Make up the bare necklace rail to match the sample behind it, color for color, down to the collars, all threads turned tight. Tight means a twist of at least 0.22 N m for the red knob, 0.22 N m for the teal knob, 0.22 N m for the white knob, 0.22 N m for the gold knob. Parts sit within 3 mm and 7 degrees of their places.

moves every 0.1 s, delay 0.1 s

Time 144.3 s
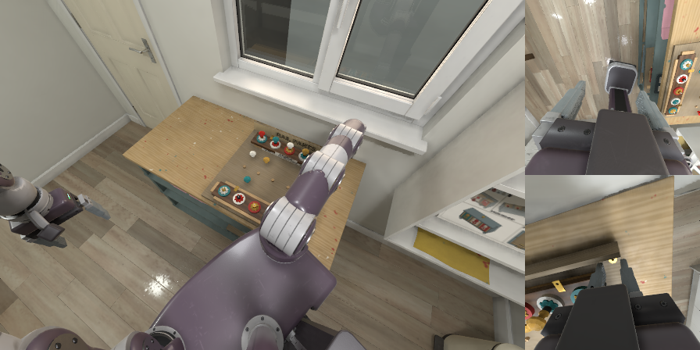C557 R602711399505600506583499444029e564618349 L390629288501600500574499567094e429539242 E457557

R500521499
R500517499
R500510499
R500504499
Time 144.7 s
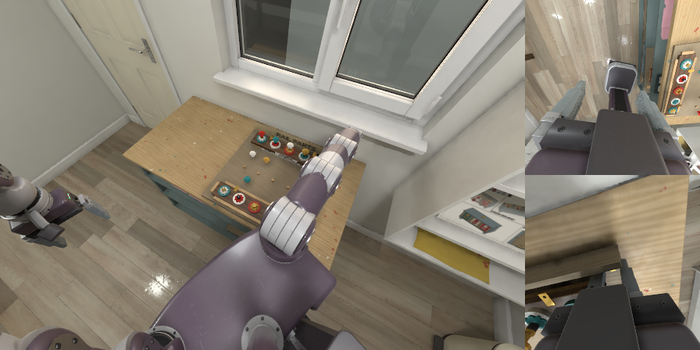C557 R602719399505600506583499444029e563627348 L390629288501600500574499567094e429539242 E457557

hold
hold
hold
R499499499500500500482
hold
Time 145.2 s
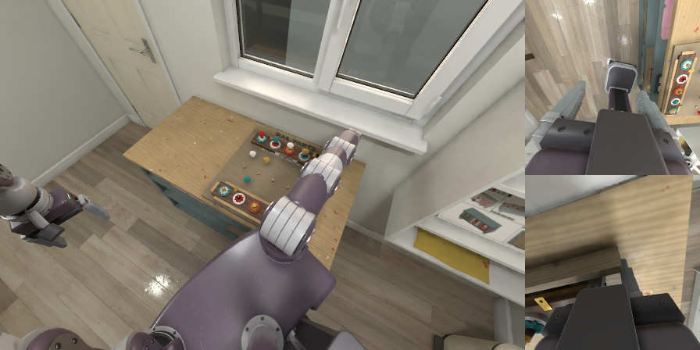C557 R602720399505600506583499444029e563628348 L390629288501600500574499567094e429539242 E457557

hold
hold
R499492498
R498480496500500500494
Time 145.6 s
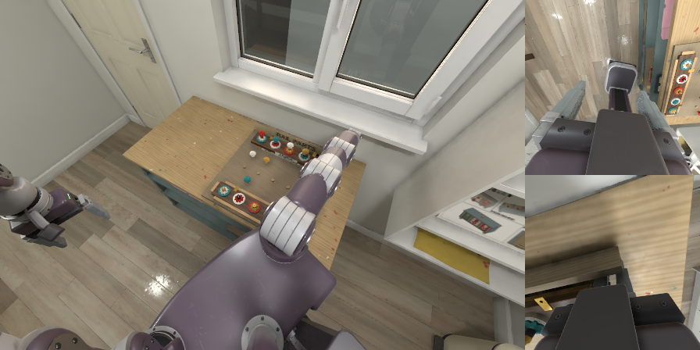C557 R602720399505600506583499444016e563627348 L390629288501600500574500567094e429539242 E457557

R492468490500500501500
R482462478499499502500
R472468467497499502500
R465480460496499502500
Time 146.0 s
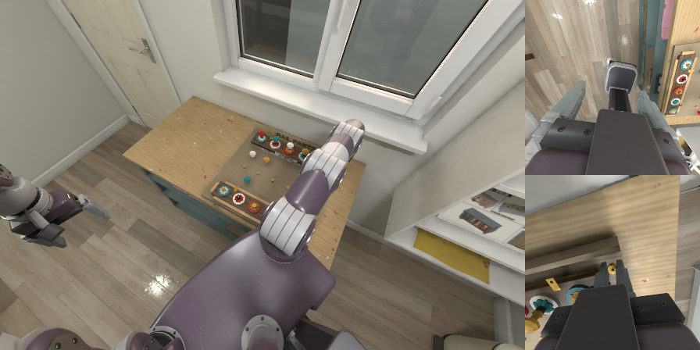C557 R597708394504600506583500444016e562602347 L390629288501600500574500567094e429539242 E457557

R462491457496498503500
R462496456496498503500
R462499456496498502500
R461499456
